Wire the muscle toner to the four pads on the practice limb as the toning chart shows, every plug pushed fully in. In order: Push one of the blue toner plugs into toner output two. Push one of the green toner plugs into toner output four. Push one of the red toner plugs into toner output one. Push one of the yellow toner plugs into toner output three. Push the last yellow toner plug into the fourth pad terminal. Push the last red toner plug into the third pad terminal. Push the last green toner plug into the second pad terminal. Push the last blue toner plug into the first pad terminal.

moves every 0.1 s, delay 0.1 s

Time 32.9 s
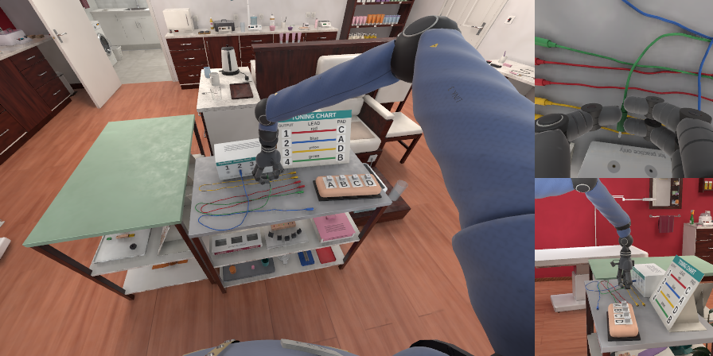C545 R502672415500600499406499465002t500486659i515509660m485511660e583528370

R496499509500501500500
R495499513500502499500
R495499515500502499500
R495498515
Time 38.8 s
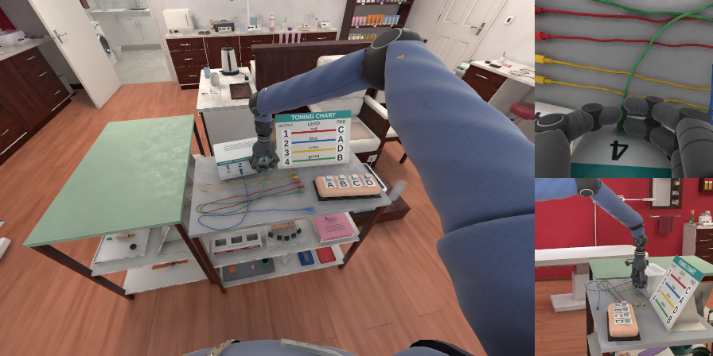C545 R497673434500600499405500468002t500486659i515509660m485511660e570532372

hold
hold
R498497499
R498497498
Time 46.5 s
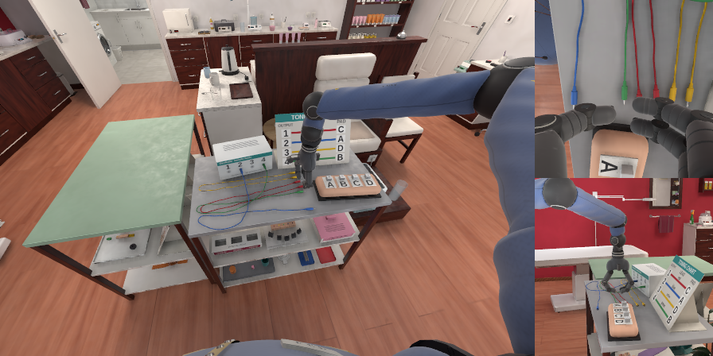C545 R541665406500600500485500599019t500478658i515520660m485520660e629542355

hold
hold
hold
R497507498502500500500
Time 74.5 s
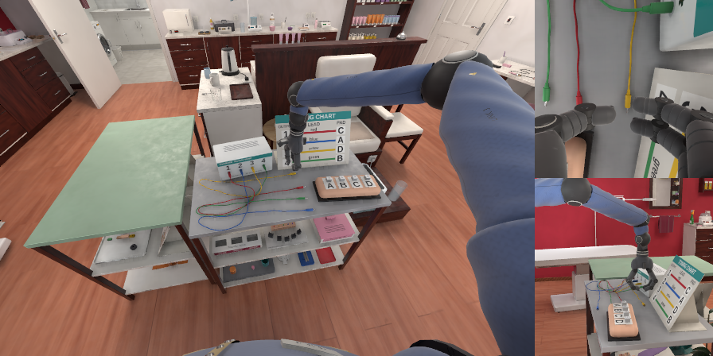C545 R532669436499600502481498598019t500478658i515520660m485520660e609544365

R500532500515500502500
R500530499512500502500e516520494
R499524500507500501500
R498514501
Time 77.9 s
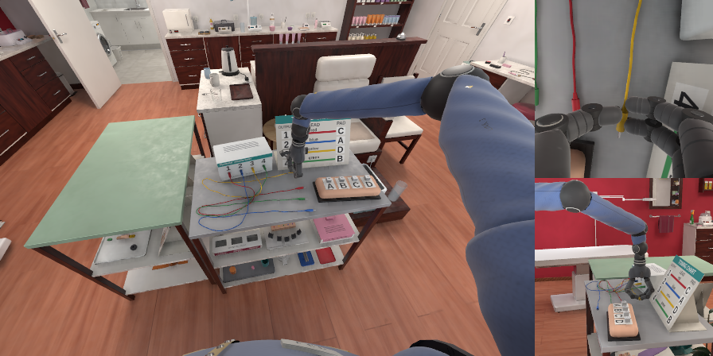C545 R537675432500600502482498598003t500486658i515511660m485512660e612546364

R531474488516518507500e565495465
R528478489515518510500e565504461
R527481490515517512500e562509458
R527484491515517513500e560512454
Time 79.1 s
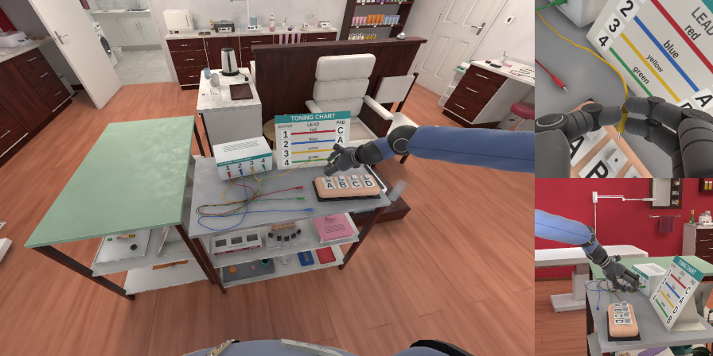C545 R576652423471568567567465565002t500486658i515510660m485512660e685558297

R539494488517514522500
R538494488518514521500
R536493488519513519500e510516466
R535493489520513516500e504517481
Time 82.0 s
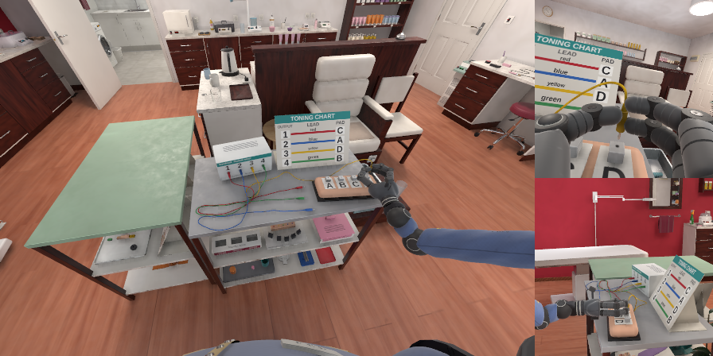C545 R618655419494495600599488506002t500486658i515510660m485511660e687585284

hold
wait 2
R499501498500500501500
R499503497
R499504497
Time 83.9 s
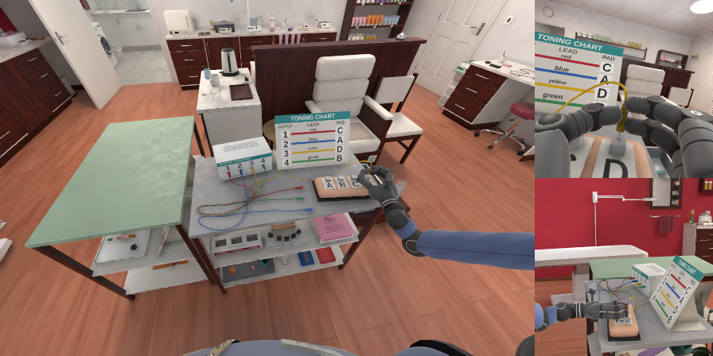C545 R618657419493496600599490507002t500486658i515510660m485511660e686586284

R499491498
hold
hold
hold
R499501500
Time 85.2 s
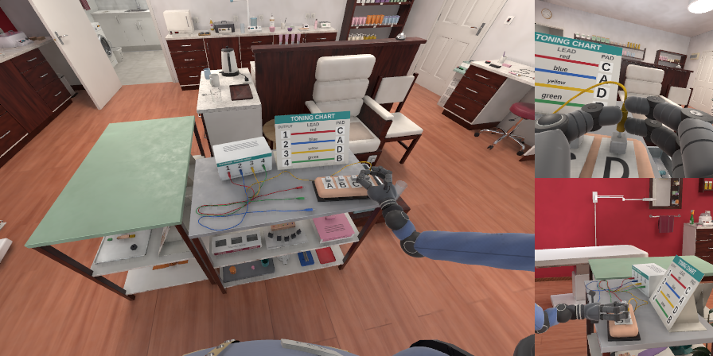C545 R618659420494495600599491506002t500486658i515510660m485512660e686588285

hold
hold
hold
R499501498t500513493i500490494m500489494
R499503498t500514492i500489494m500488494
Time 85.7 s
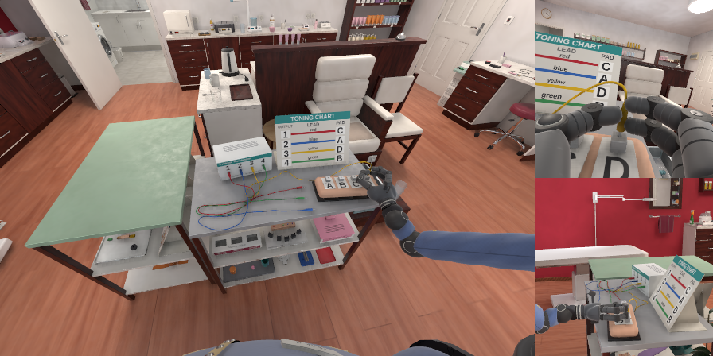C545 R618659420494495600599491506002t500486658i515510660m485511660e686588285

R499505498
R499506499m500487493
R499507499
R499508498
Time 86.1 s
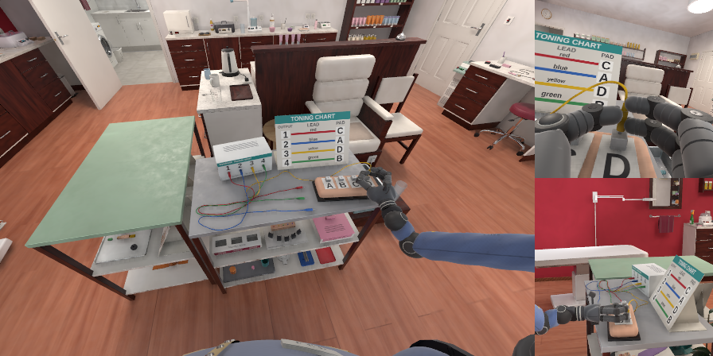C545 R618661420494495600599491506002t500487658i515511660m485511660e685590286

R499508498
hold
R499504499
hold
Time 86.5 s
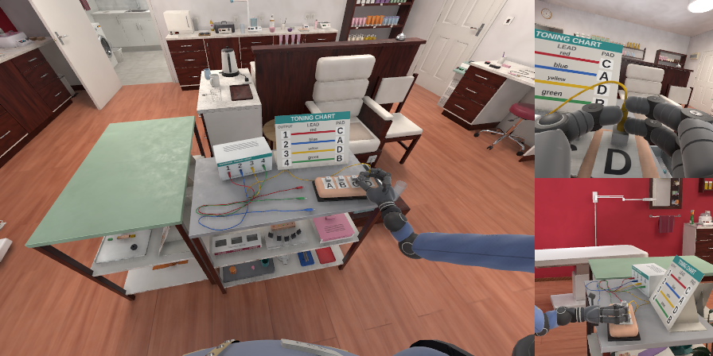C545 R618662420494495600599491506002t500487659i515510660m485511660e685590287

hold
R499501499t500512492i500490494m500489494
R499499499t500505496i500497497m500497497
R499498499t500496499i500506499m500505499
R499498498t500492501i500509500m500508500
R499499491t500492501i500510500m500508500
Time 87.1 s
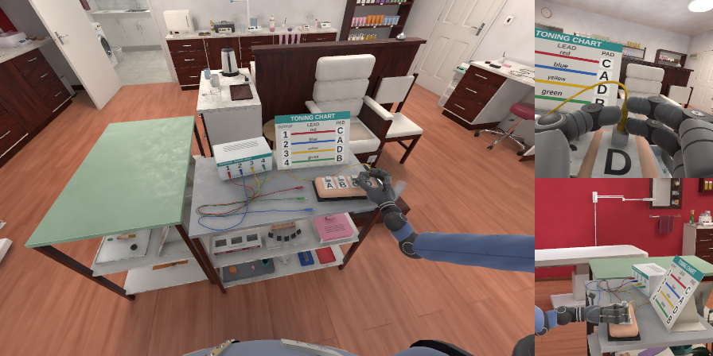C545 R618662419494495600599491506009t500483658i515514659m485515659e685590285

R498498483500499499500i500506501
R490495471497497499500t500498500i500502500m500502500
R481492465493494498500e513479479
R476490472488490496500t500501500
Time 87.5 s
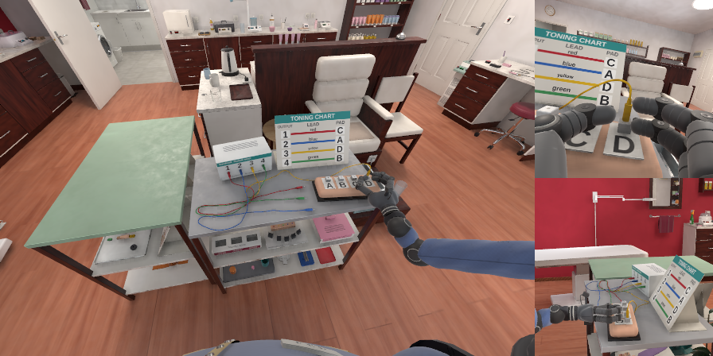C545 R614661408490501599599490510020t500478659i515520660m485520660e689585279

R473490484484487493500t500501500
R472491491482486490500
R471492493482485487500
R470492495482485485500
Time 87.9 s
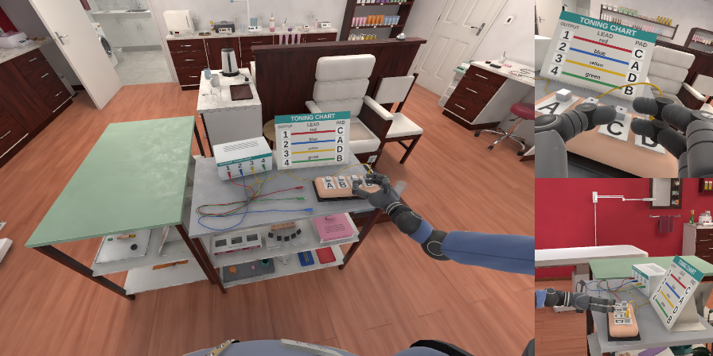C545 R602658404474525593593481531019t500479659i515520660m485520660e695571269

R469493497482486484500
R468493499483487482500
R469495500484487481500e497483520
R468495502484486480500e492485534
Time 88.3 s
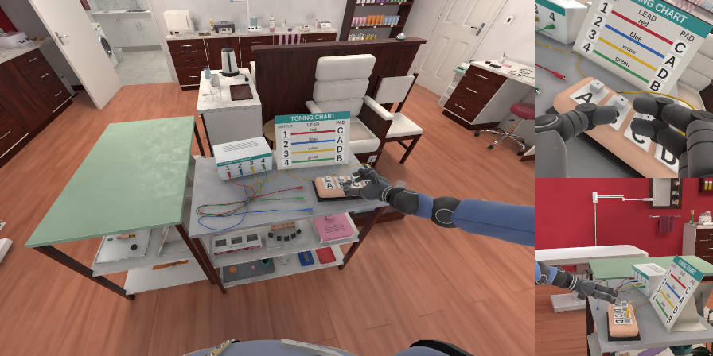C545 R589657402468552579579468553019t500479659i515520660m485520660e695564271

R466495503484485478500e486486548
R466496505484485477500
R467496506485486477500
R468496507485486478500
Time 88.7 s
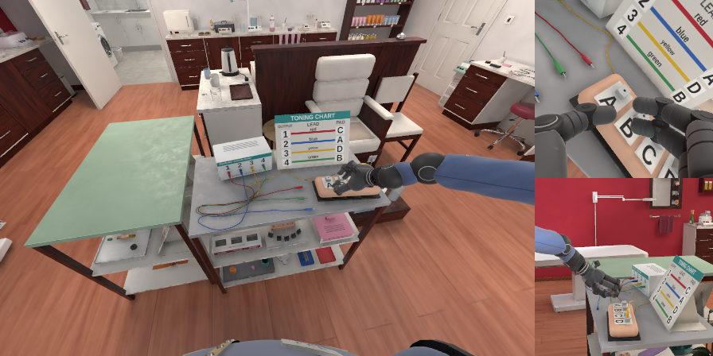C545 R575657403473575560553460575019t500479659i515520660m485520660e687558294

R470498508485486479500
R471498508486486481500
R472498509486485482500
R472499510485484483500
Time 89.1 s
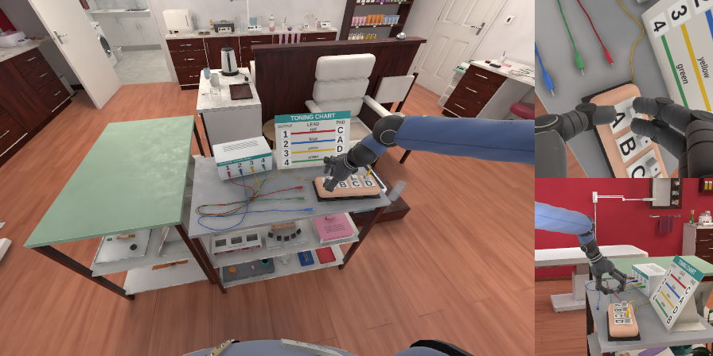C545 R564657406485591539524465590019t500479659i515520660m485520660e669550322

R471500511484484484500
R470501513483483486500
R469502515481481489500
R470505516481481491500
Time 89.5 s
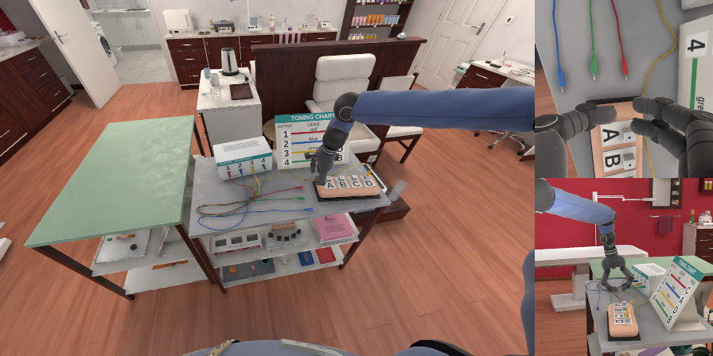C545 R552659410496599514493486599019t500479659i515520660m485520660e645544345

R474512514486486494500e444497538
R479518511492493497500e458494526
R489513506497497499500e475491514
R496504501500499500500e489489505
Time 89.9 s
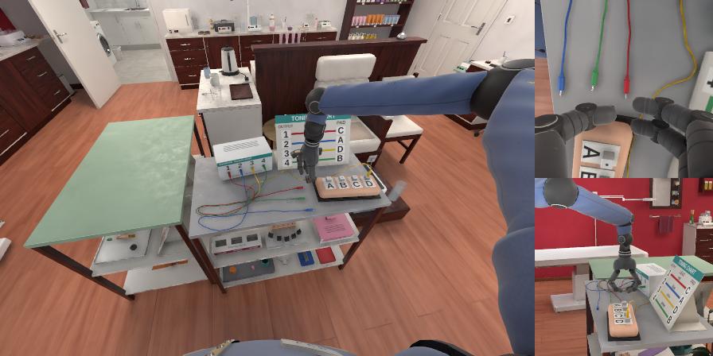C545 R544666414501600499479501598019t500479659i515520660m485520660e627542356

hold
hold
hold
hold
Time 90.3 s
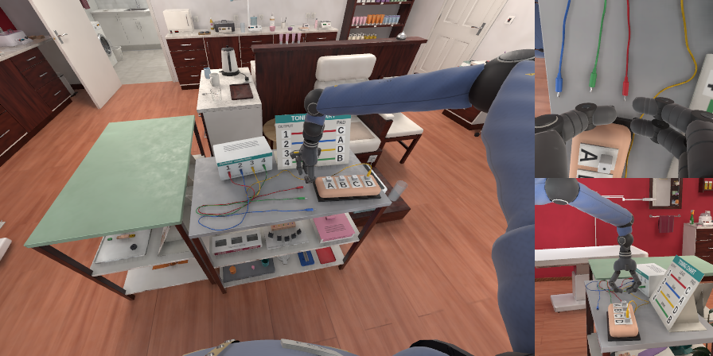C545 R544666415500600499479501598019t500479659i515520660m485520660e626539357

R494510499
R490522497
R487533497
R487537498501501500500e487524508
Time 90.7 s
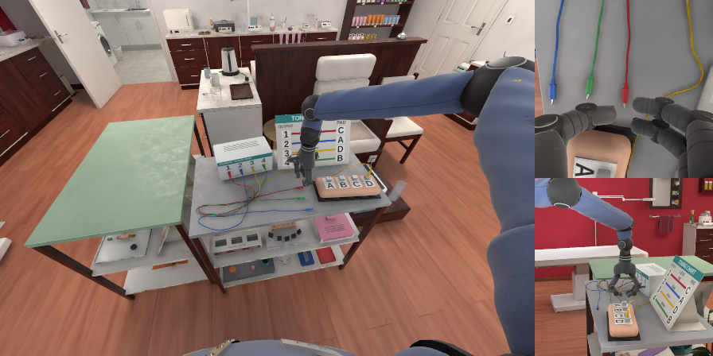C545 R542672414500600499479501598019t500479659i515520660m485520660e624542358

R490533497e490521506
R495522498e495515504
R498513498
R499507498
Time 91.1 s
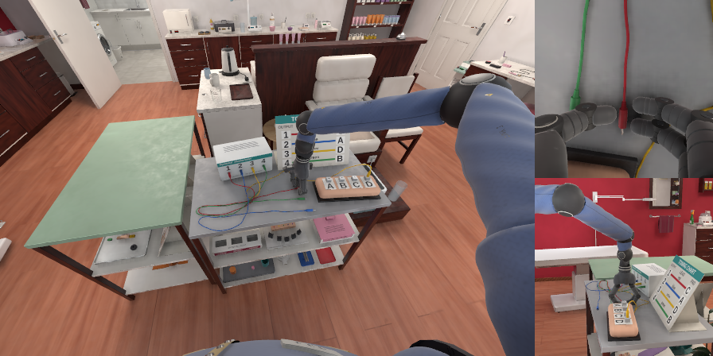C545 R538687414500600500480500598019t500479659i515520660m485520660e620552361

R499503498
hold
Ri500500501m500500501
Rt500499501
hold
Ri500500501m500500501
R499501499t500503501i500496501m500496501
R499500499t500504501
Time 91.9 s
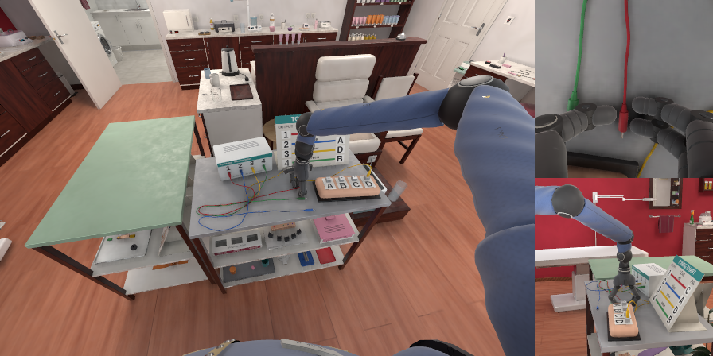C545 R538687414500600500480500598018t500479658i515519660m485519660e620552361

R499498499t500505500i500495500m500495500
R499498499t500504500i500495500m500495500
Rt500504500i500495500m500495500
Rt500499500i500495500m500495500
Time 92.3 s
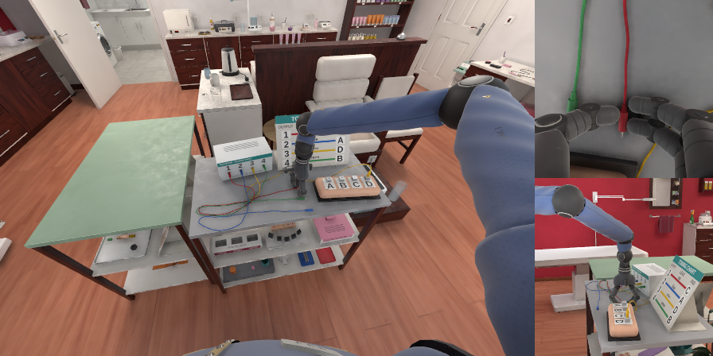C545 R538687414500600500480500598007t500484659i515514660m485514660e620552361

Ri500495500m500501500
Rt500502499i500498499m500498499
Rt500507496i500496497m500495497
Rt500511495i500494496m500492496
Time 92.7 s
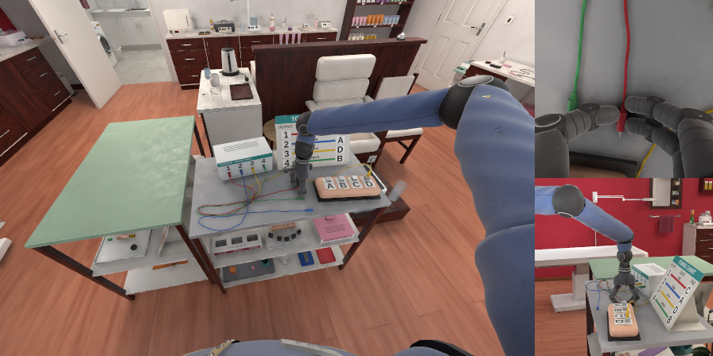C545 R538687414500600500480500598006t500484659i515510660m485513660e620552361

R499498499t500510495i500493496m500491496
R499492499
R500485498501500500500m500492496
R507471494504504500500t500506497i500495498m500494497
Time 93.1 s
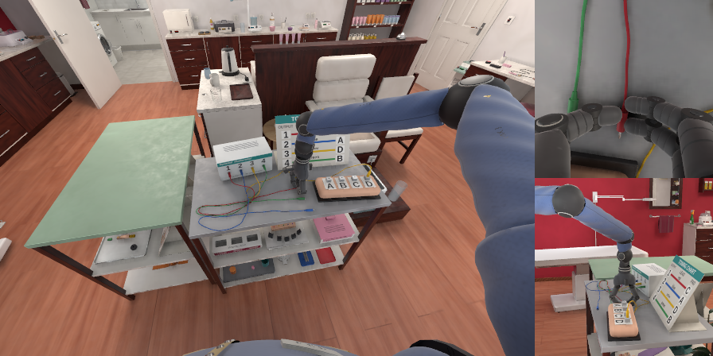C545 R538685414500600500480500598003t500486658i515510660m485511660e621551360

R514460489508509501500t500504498i500497498m500496498e533477482
R519460486514515505500t500503499i500498499m500497499e548476471
R522469484518519509500e557487462
R523476485518520511500e561502456
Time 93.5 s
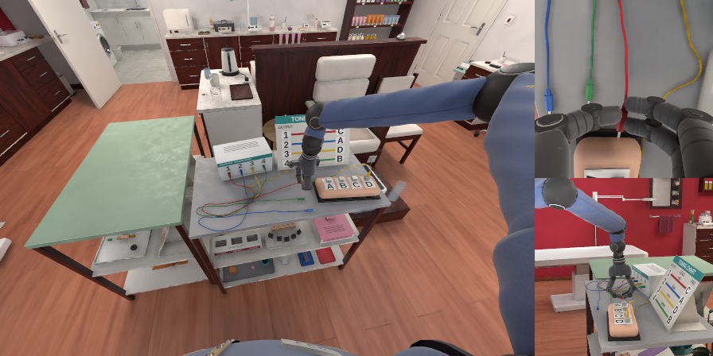C545 R545670410496599516497484599003t500486659i515510660m485512660e640542349

R523478487516519514500t500504498i500497499m500496498e561510451
R523480489515518516500t500505497i500496498
R523482490514517517500m500495497
R524484490513515517500t500506497i500495497
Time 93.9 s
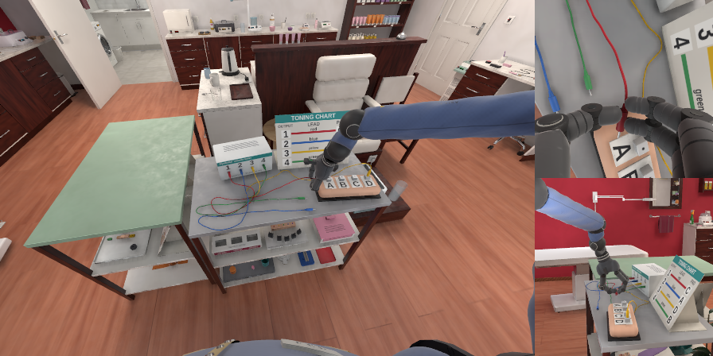C545 R555660406485590541530464589003t500486659i515510660m485512661e665545327

R525486491513514518500
R526487492513514519500e548524430
R528490493513514520500t500507496i500494497m500494497e542524428
R529491495513513521500e537523428
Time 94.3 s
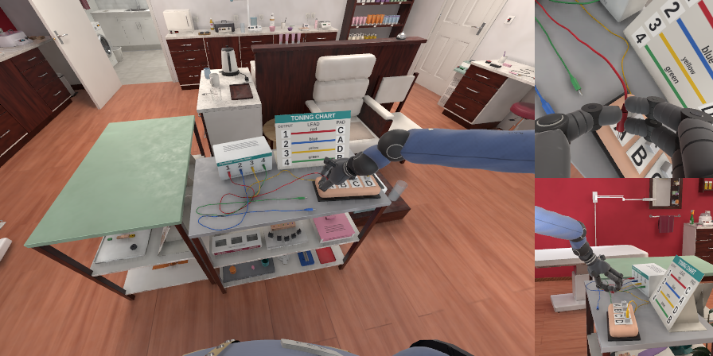C545 R565655404474575561558462572003t500486659i515510660m485511660e683555301

R531492497514513521500t500508496m500493497e530522432
R532492498516513521500e522519441
R533492499517513520500t500509495i500493496m500492496
R533492501517513518500
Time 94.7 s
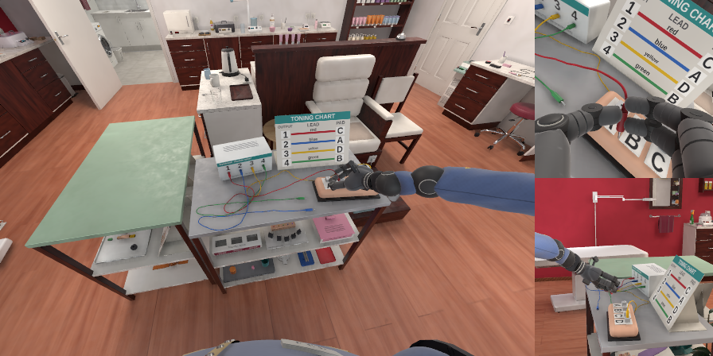C545 R578651403469553579581471551002t500486659i515510660m485511660e693562278

R531491503518513517500t500510494i500492495m500491495
R529491505519513515500
R528490507520513513500
R526489510520514511500
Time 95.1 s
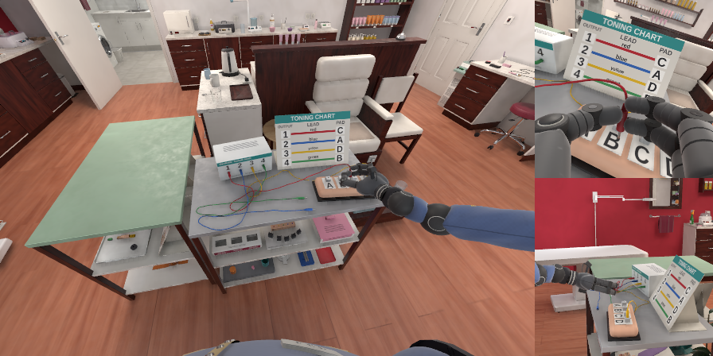C545 R590646405474530592593482532002t500487659i515510660m485511660e694567273

R524489514520515508500e485532531
R520494519516513505500e482530535
R511503525510508502500
R504507523505504500500
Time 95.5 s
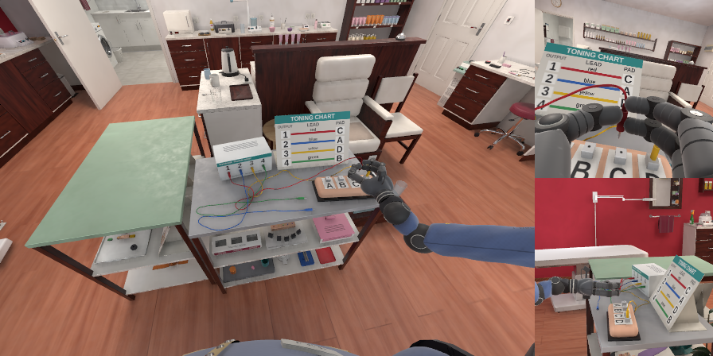C545 R602643413491503600599490509002t500487659i515510660m485511660e688580285

R500504512
hold
hold
hold
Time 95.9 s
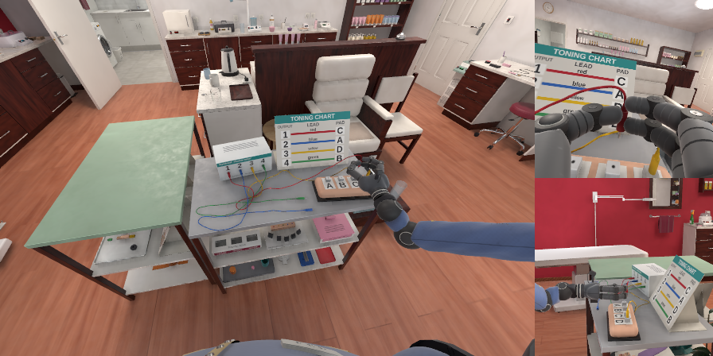C545 R602644418493500600599490507002t500487659i515510660m485511660e686582287

R499499500
R499499501
hold
R498498500
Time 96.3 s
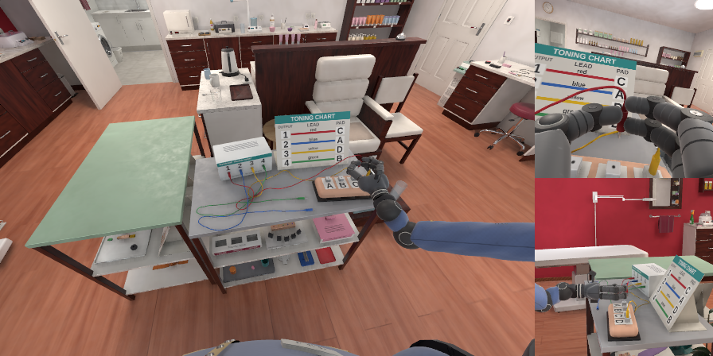C545 R602645418493500600599490507002t500487659i515510660m485511660e686582288

hold
hold
hold
R499508498502500500500
R500518497503500500500
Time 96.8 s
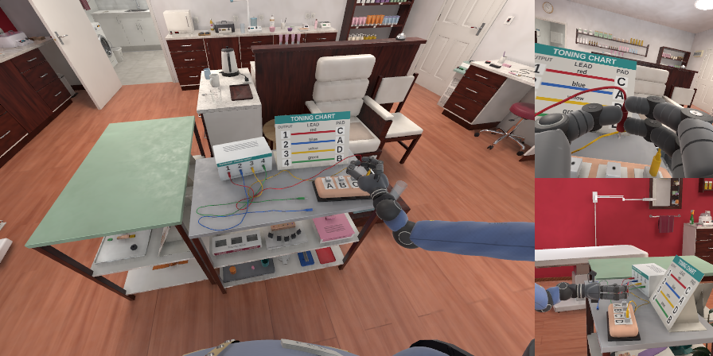C545 R602645418493500600599490506002t500487659i515510660m485511660e686582288

R500523497503499500500
R499521497
R499513498501500500500
hold
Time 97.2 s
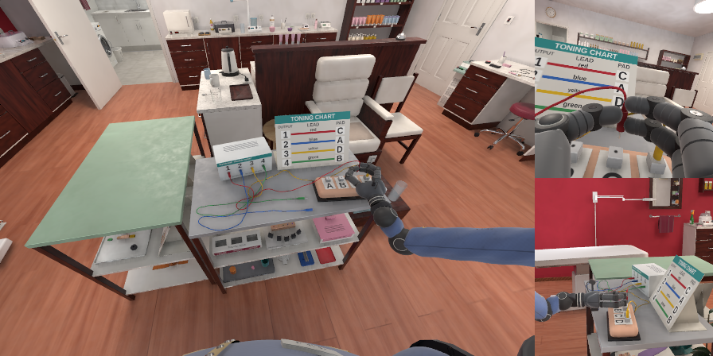C545 R602654417492496600599490507002t500487659i515510660m485511660e683590290

R499499499
hold
hold
hold
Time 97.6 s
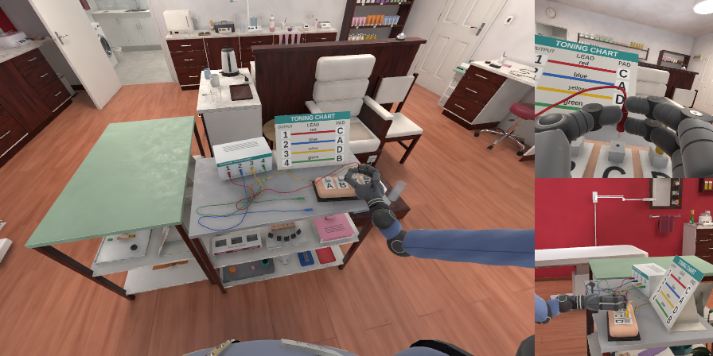C545 R602655418493496600599490507002t500487659i515510660m485511660e683590291

hold
hold
R499497498
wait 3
R499501499e501505499
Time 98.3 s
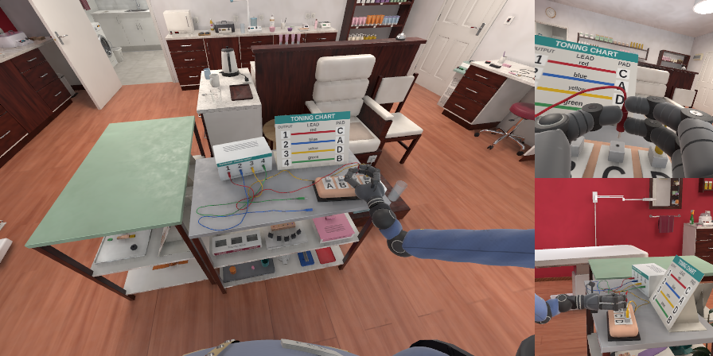C545 R603655417493496600599490507002t500487659i515510660m485511660e683590290

R499504499500500501500
R499506499
R499504499
R498506499
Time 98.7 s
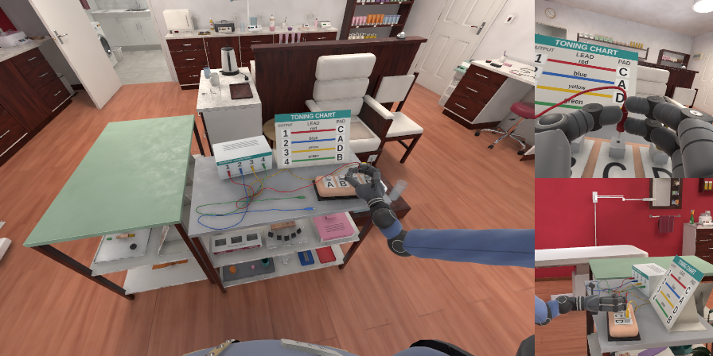C545 R602655417493496600599491507002t500487659i515510660m485511660e683590291

R499505499
R499503499
hold
hold
